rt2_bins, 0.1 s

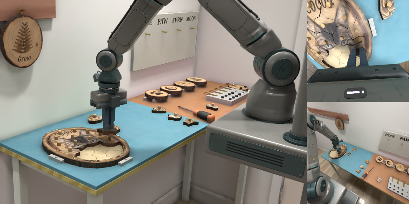R 504 250 851, 0 -1 -100, -32 -95 1, 9. Base. Camera -277 1208 1331, 51 -80 -30, -83 -55 6

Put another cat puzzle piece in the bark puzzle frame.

0 127 137 123 128 128 125 254 128 128 128
